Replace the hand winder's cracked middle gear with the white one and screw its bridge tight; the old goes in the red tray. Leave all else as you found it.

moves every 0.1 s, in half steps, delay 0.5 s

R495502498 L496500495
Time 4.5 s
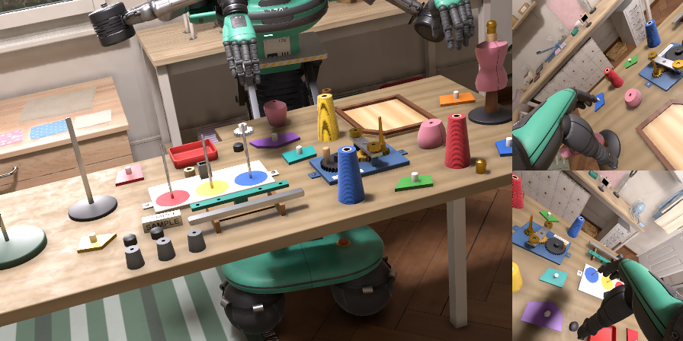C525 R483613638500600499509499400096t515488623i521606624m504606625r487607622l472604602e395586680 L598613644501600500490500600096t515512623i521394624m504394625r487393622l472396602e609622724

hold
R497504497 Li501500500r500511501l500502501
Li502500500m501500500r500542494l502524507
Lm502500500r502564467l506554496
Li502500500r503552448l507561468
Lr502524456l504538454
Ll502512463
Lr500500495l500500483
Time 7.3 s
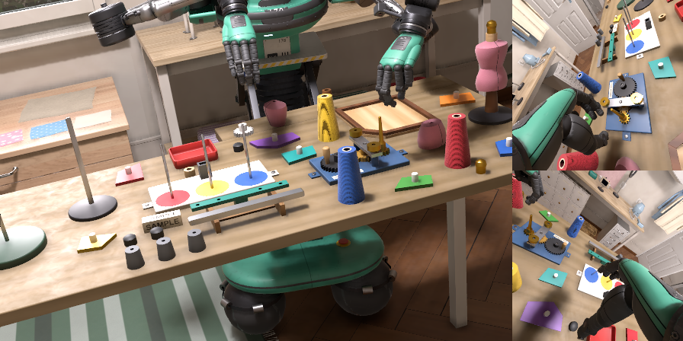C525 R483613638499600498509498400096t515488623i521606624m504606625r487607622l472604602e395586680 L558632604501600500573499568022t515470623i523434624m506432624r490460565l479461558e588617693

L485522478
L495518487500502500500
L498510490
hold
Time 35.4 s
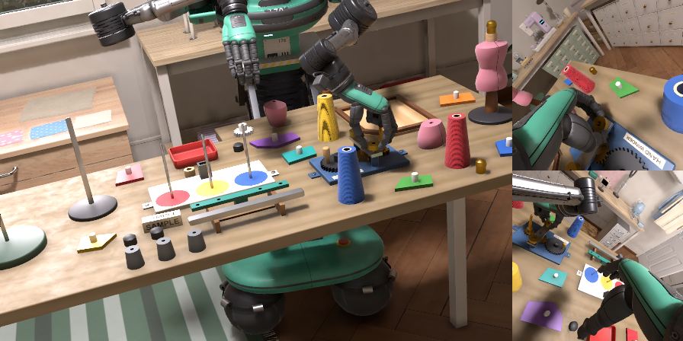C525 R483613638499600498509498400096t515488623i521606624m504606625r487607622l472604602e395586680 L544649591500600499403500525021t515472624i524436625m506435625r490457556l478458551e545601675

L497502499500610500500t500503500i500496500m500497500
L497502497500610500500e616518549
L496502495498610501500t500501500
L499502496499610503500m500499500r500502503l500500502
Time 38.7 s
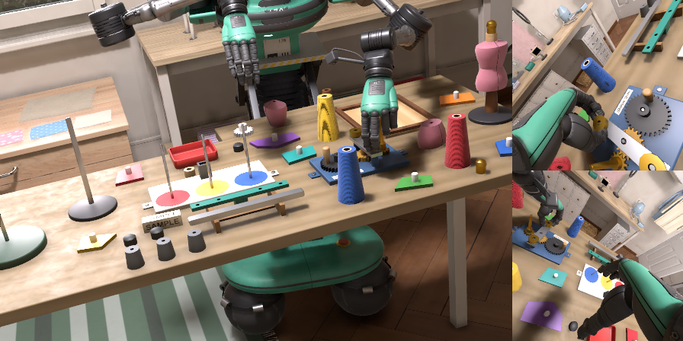C525 R483613638499600498509498400096t515488623i521606624m504606625r487607622l472604602e394586680 L544650591500600500515500599021t515470624i524435625m507434625r491460560l479460554e581615688

L496508484501408502500t500489497i499503499m500506498e422448473
L495508487500438500500r500499499
L496508489500472500500t502485496i500503499m500507498r500498499
Lt503482495i499506499m500509497
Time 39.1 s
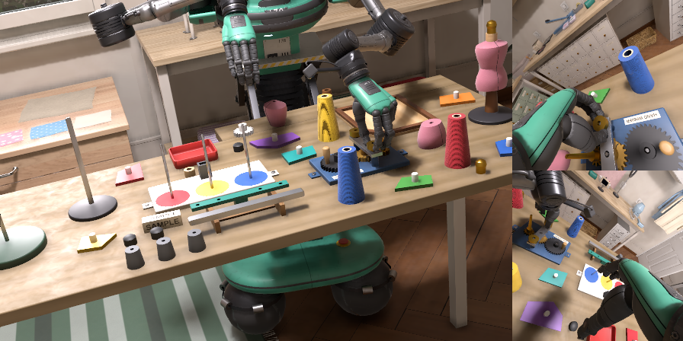C525 R483613638499600498509498400096t515488623i521606624m504606625r487607622l472604602e395586680 L544649591500600500439500580021t516471624i524435625m506435625r490459557l479459552e567614682

hold
hold
L495508487502504499500t501492498i500503499m500504499
L496508489502512499500t500501500i500500499m500499500
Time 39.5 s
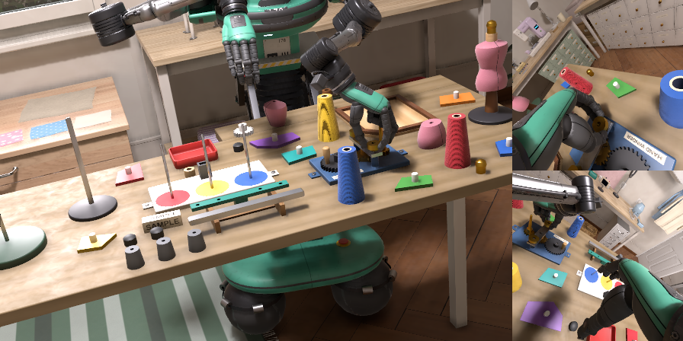C525 R483613638499600498509498400096t515488623i521606624m504606625r487607622l472604602e395586680 L544649591500600499404500528022t514472624i523435625m506435625r490458556l478458551e547602676

L497506492502540499500i500499500
L498506494500576500500t499502500i500498500m500498500
L499506498500598500500t499502500i500497500m500498500
L499504498500606500500t499503500i500496500m500496500e640550551
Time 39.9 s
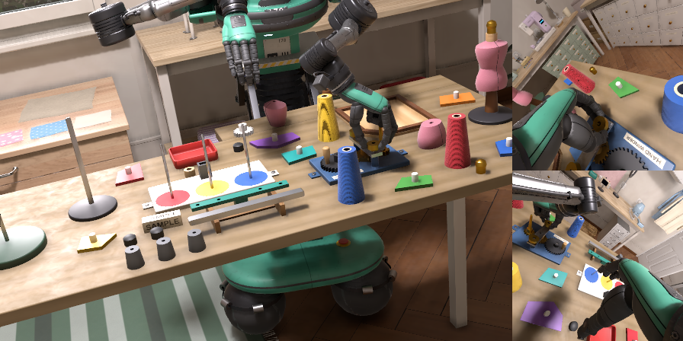C525 R483613638499600498509498400096t515488623i521606624m504606625r487607622l472604602e394586680 L544649591500600499403500525021t515472624i523436625m506435625r490457556l478458551e545601675

L499502496500610500500m500497500
L497502497500610500500i500499500r500501502l500501501
L497500497498610501500m500499500r500503504l501503503
L499500496499610503500t501500500i500499500r500502507l500502505
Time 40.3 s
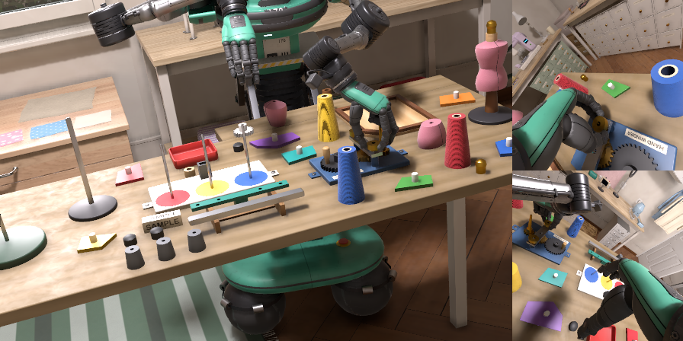C525 R483613638500600498509498400096t515488623i521606624m504606625r487607622l472604602e394586680 L544649591500600500415500552026t515474624i524434625m506433625r490457556l478458551e556609678

L500500494499608503500r500500504l500501503
L500500494499606503500r500500504l500500502
L497502492499602503500l501500502
L498502490499596503500
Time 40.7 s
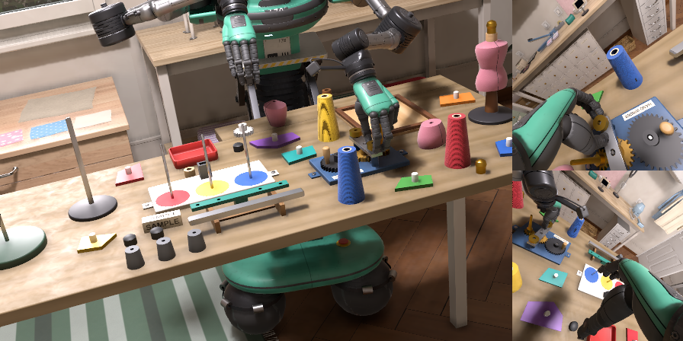C525 R483613638499600498509498400096t515488623i521606624m504606625r487607622l472604602e394586680 L545650591501600501477499597032t514477624i524430625m507430625r490457556l478458551e576615685

L498502488499582503500r500500502
L496502489498550501500r500500502l500500502
hold
L502506493500502500500l500500502
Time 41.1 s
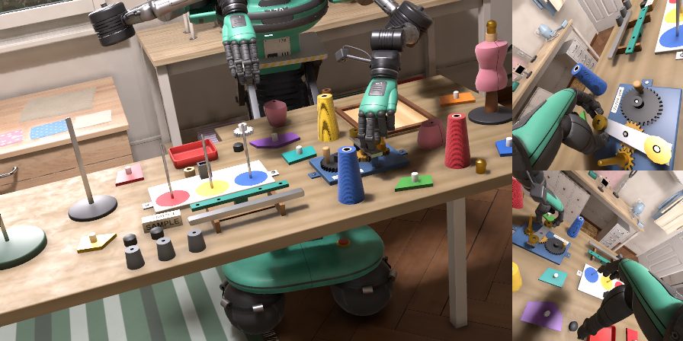C525 R483613638499600498509498400096t515488623i521606624m504606625r487607622l472604602e394586680 L545650591501600501553498585032t515477624i524430625m507429625r490459562l478461555e582612686

L501504491
hold
hold
L499504492500498500500t500497500i500502501m500504500
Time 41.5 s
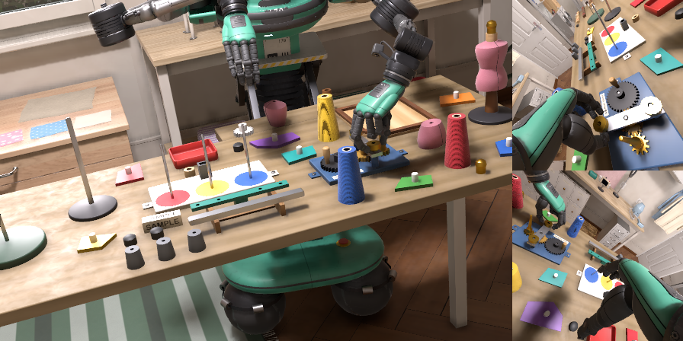C525 R483613638499600498509498400096t515488623i521606624m504606625r487607622l472604602e394586680 L544649591500600500591500542032t515477624i524429625m507429625r490459565l479461558e571602678

Lt500495500i500503501m500505500
L500504494500496500500i500504500m500505500
Lm500502499
L498506494502494499500t501488497i499506498m499506498r500500499l500500499
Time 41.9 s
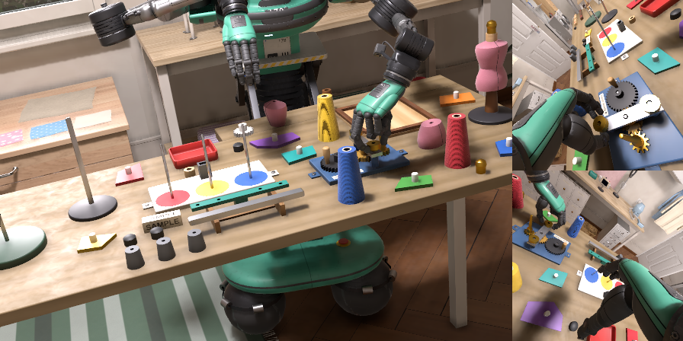C525 R483613638499600498509498400096t515488623i521606624m504606625r487607622l472604602e394586680 L545649591500600500591500541032t515477624i524429625m507429625r490459566l479461559e571602678

L498506494502484499500t502477492i498511496m499511495r500500497l500500497
L498504494502452499500t503471489i498514496m499515494l501500497
L499504496500420500500r500500497
L499504496500404500500t503472489i498514496m500515494r500500497l501499498
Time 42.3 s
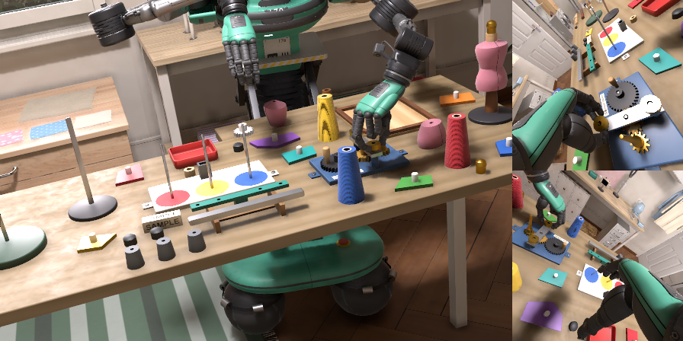C525 R483613638499600498509498400096t515488623i521606624m504606625r487607622l472604602e394586680 L545649591500600499590500543026t515473624i524432626m507433626r490459566l479461559e572602678

L499504496501400502500l500500498
L498504494501398502500t502475490m500515494r500500497l500500498e534520530
L498504494501396502500t502477492i499512497m499513495r500500497l500500498
L498504494500394500500t502479493i499511497l500499498
